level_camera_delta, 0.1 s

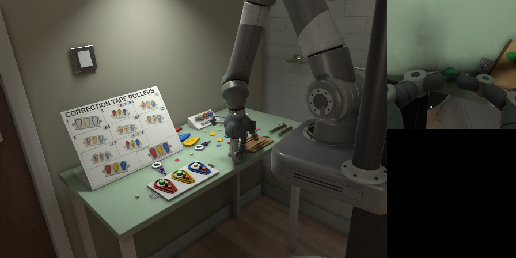R 137 556 1030, 7 99 14, 44 -15 89, 13, tips 0 -20 158, 30 115 165, 0 16 160, -30 115 165. Base. Camera 569, -3 39 92, 100 7 0

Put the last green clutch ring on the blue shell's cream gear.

R494479497499492500487t500503499i500492505m500496498r500493505 B500500500
